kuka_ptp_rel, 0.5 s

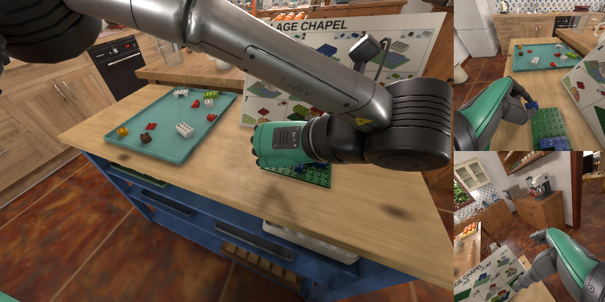R joints 43 109 32 119 -89 82 -65, 467 -318 424, 72 43 -54, 50 -87 -1, 96, tips 15 -12 123, 21 106 124, 4 106 125, -13 107 122, -28 104 102. L joints 144 4 -113 106 -87 105 14, 506 21 88, 58 2 -82, 2 -100 -1, 3, tips 15 -34 124, 16 -59 126, 7 -45 63, -10 -43 56, -22 -41 51. Torso joints 108. Base. Head 16 26. Camera 228 25 337, 68 25 -69, 26 -96 -9

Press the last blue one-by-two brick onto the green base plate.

R: PTP_REL {A1 0.08, A2 0.17, A3 -0.10, A4 -0.03, A5 0.10, A6 -0.11, A7 0.02}
L: PTP_REL {A1 -16.83, A2 -11.84, A3 9.27, A4 -13.24, A5 -14.92, A6 8.24, A7 -4.54}
L: GRIP(0.0)
L: SET_thumb({thumb_x 1.5, thumb_y -0.1, thumb_z 0.2})
